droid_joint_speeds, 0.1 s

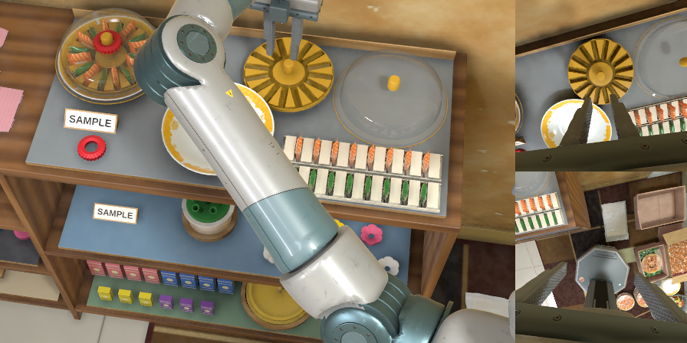R joints 114 5 -68 110 -59 103 -66, 356 64 1145, 0 0 -100, 0 -100 0, 128. L joints -30 121 14 85 119 -75 17, 542 612 975, -1 0 -100, 23 -97 0, 34. Torso joints 610. Base. Camera -352 167 2213, 44 25 -86, 47 -88 -1

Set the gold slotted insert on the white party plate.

[0.01, 0.00, 0.01, 0.01, 0.01, -0.01, 0.02, 0.00, -0.33, 0.04, 0.08, -0.09, -0.01, 0.28, 0.05, 0.73, 0.000, 0.000, 0.000, 0.00]
